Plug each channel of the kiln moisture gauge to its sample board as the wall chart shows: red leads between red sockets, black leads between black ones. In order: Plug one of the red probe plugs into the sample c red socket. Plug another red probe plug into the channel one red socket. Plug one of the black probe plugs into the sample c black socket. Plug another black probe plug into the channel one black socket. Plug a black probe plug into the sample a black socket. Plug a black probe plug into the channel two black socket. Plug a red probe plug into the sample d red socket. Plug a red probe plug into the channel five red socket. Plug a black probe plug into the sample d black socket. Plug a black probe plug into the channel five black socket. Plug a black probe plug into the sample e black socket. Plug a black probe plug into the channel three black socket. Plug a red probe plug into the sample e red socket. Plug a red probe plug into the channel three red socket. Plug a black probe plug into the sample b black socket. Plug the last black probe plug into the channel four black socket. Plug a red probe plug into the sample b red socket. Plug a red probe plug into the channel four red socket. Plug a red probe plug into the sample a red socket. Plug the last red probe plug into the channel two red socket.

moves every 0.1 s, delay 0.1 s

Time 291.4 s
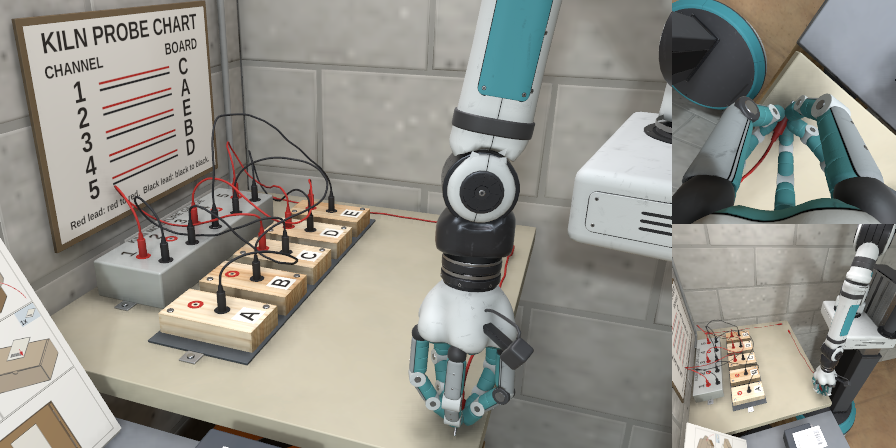C522 R529609396498600492423503563008t500488644i513496642m506508643r495512644l488493644e557449414

R498482518505507498500t500507496i496501498m494493495r504489493l510507493
R493478526505513498500
R483482530504521498500i494501497m493492494r505488492l511508492
R473490529503528499500t500509495i492502496m491490492r506486491l514509491
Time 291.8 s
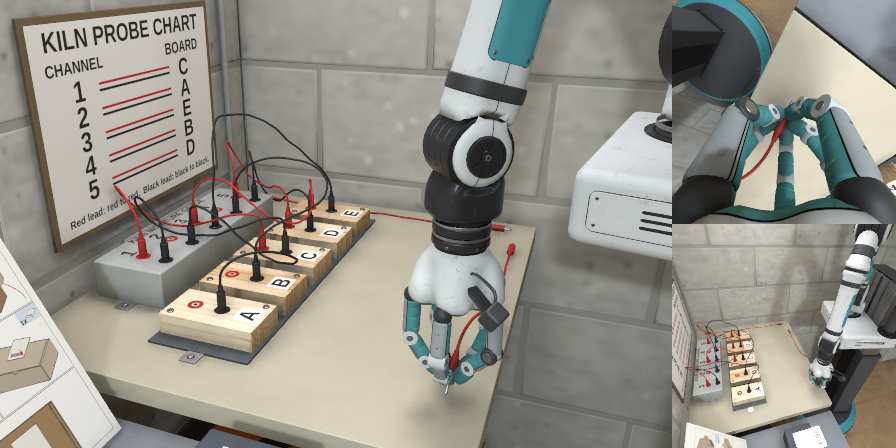C522 R527602405500600498433501574009t500488644i514496643m507508643r494513644l487493644e561445418

R467497528501533499500t500511493i490502494m490489490r507484489l515510489
R465500528501535500500t500512493i489503494m489488490r508483489l516510489
R464500528501535500500
R464500528500535501500l516510488
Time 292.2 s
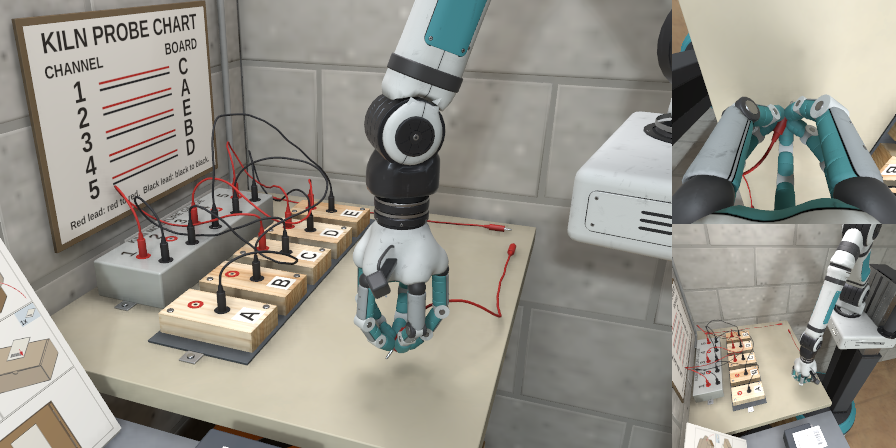C522 R510601419501600500483500599008t500489644i513496643m506508643r494512644l488493644e555447427

R464499528500536501500
R464499528501535500500
R464500527501535500500
R465500526501534501500
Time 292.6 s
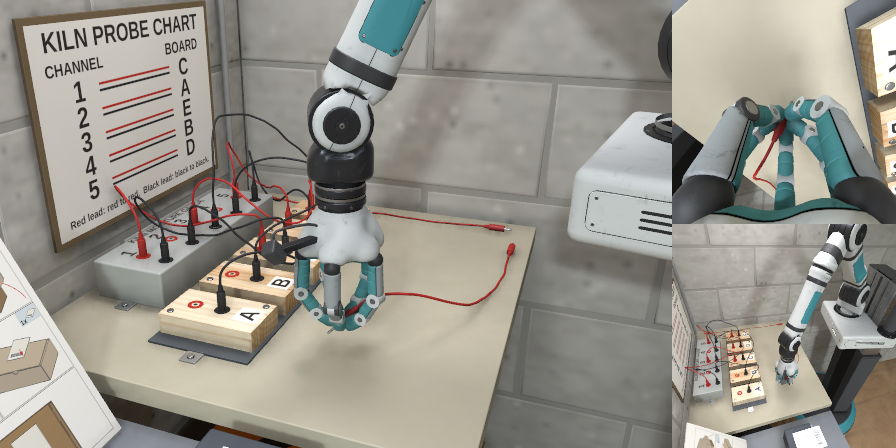C522 R495601429501600500530500595008t500489644i513496643m506508643r494512644l488493644e550451432

R468502523501527501500
R473504519500519501500i490502494m488488489r507483488l516511489
R480504513500511501500t499509494i492501495m490491491r506485490l513510490
R486503507t499506496i496500498m492494494r503488493l510509493
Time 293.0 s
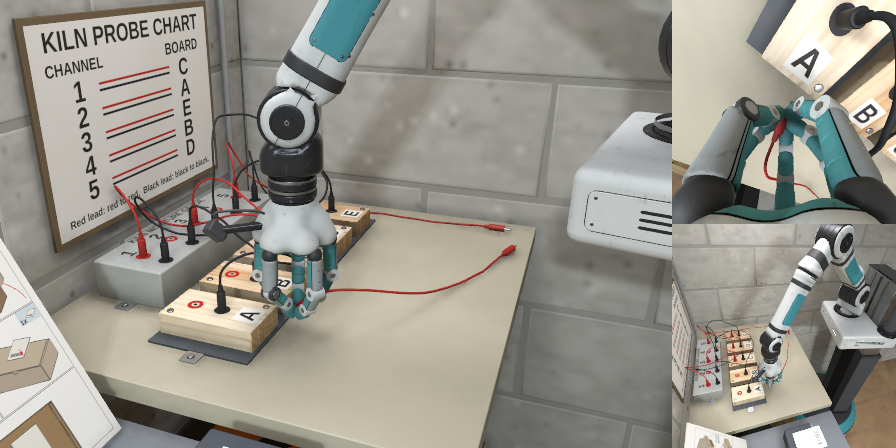C522 R481603439500600499563500577008t500489644i513496643m506508643r494512644l488493644e542458438

R489500504t499507496
R492497504t499507496
R493495504i493502496m494492494r505488493l511506493
R493495503
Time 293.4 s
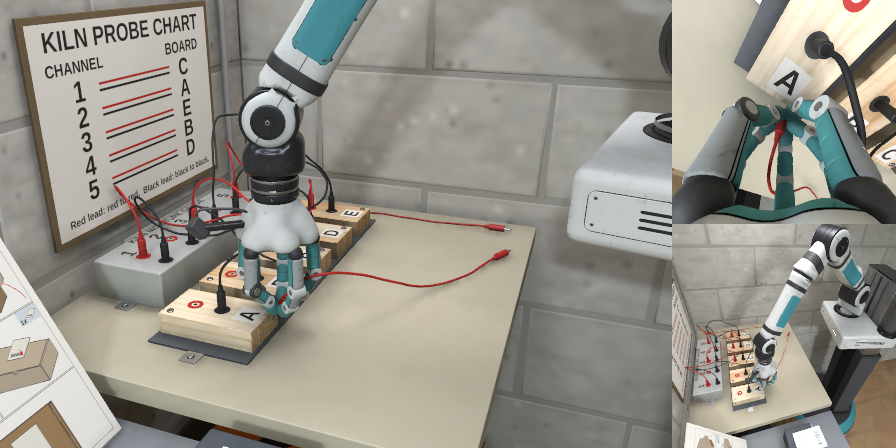C522 R477602441500600500564500577008t500489644i511496642m506509643r494512644l488494644e540460439

R494496503
R496496502
R498494501t500508496i494502497m494491494r506489493l511506493
R500490501t500509495i492503495m493489492r507487491l513507492
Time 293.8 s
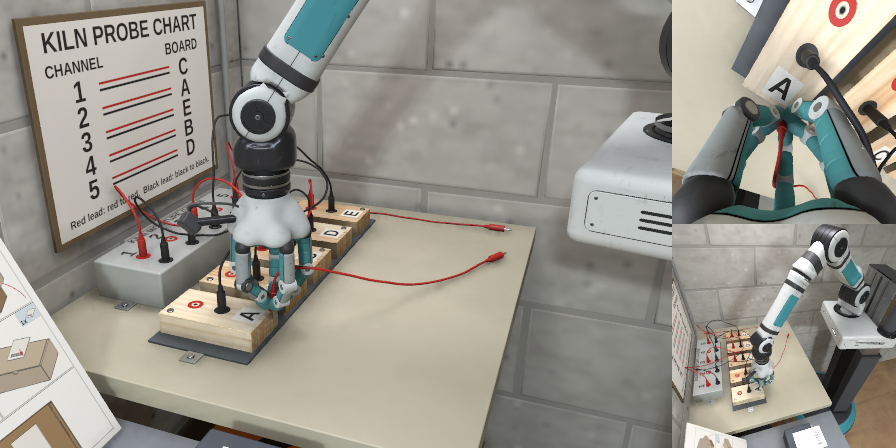C522 R474601442500600500564500577007t500489644i511496642m506509643r494511644l489494644e540460439

R501478501500499500500t500511494i490503494m491487491r508486490l515508490
R500465502500498500500t500512493i489504493m490486489r509484489l516508489
R500452503500496500500t500510494i492503495m492488491r507486491l514507491
R499444504500495499500t500507496i496502497m494491494r505489494l510506494
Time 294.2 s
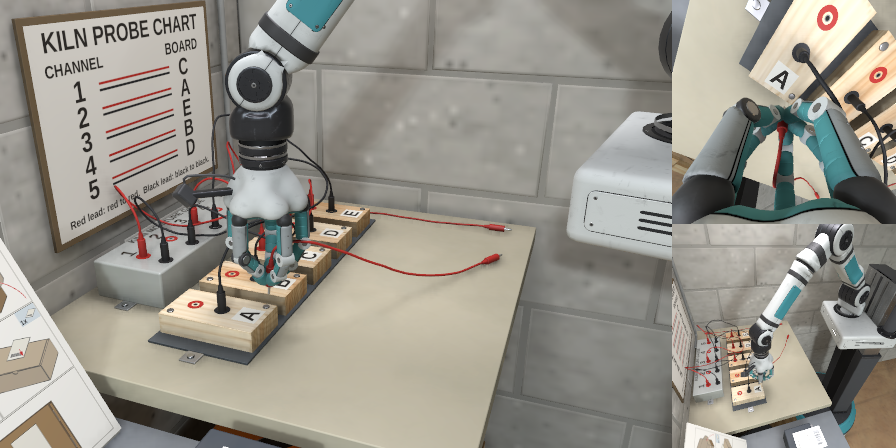C522 R474590442500600500562500579006t500489644i510497641m506508643r495511644l489494644e545456439

R496447508500490499500t500509495i494502496m492490492r506488492l512507492
R493457512500484498500t500511494i491503495m491488491r507486491l514508491
R489474519500477497500t500512493i489504493m490486489r509484489l516508489
R486489524499470497500
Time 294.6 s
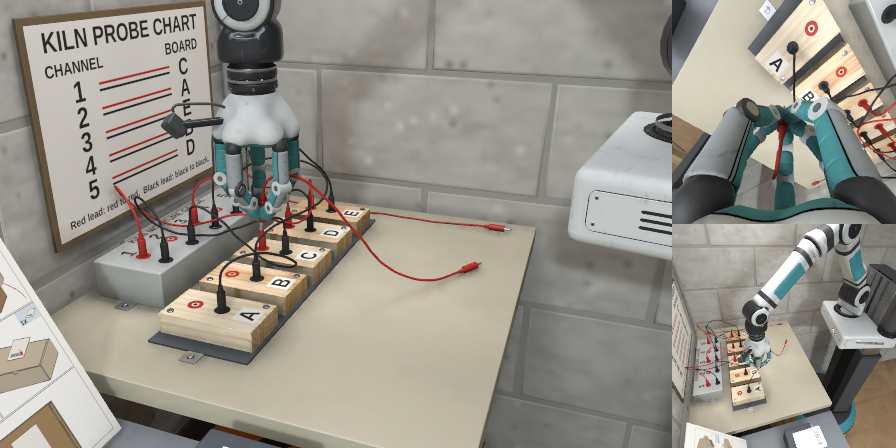C522 R471569446502600500545499589007t500489645i510497642m506508644r495511644l489494644e554448440

R485498526500465496500
R484499527501464496500r508484488
R484499527501464497500
R485499527502464497500
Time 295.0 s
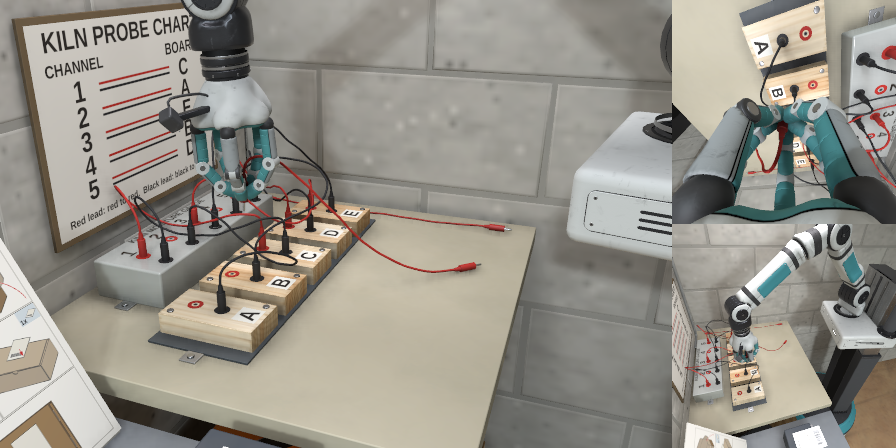C522 R464568458507600502495498600006t500489645i510497642m506508644r495511644l489494644e548453444

R486503525502467498500
R487510522502471498500
R491524516502479499500
R496538509501487500500
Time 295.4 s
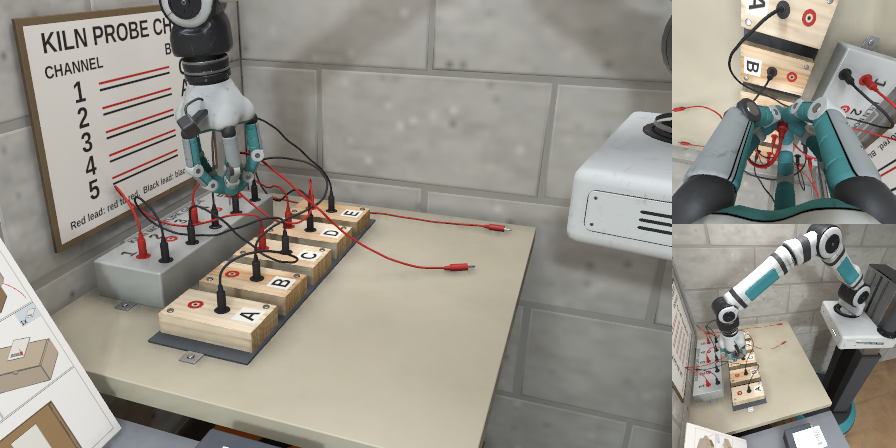C522 R457572469508599509450497586006t500489645i510497642m506508644r495511644l489494644e542460447

R499545505501493500500
R500544502501497500500
R501533501
R501519501
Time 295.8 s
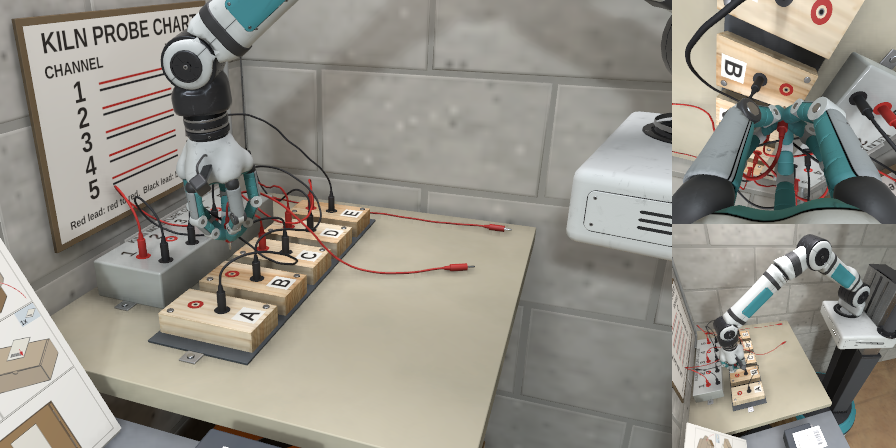C522 R456591470509599510442496581006t500489645i510497642m506508644r495511644l489494644e534469449

R502507501500500501500t500510494i492503495m491488491r507486491l514508491
R502501500t500508496i495502497m493491494r504489494l510506494
hold
Rt500508495
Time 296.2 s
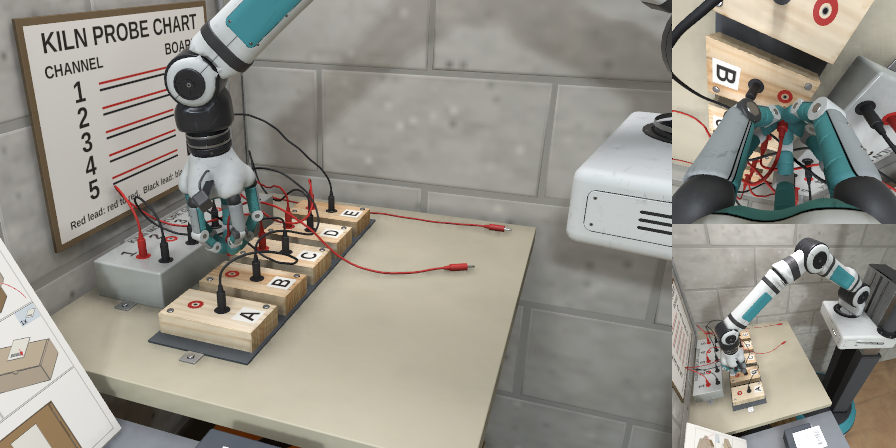C522 R456594471508599511442496581007t500489645i510496642m506509644r495511645l489494644e533472449

Rr505489493l511506493
hold
hold
R502499500
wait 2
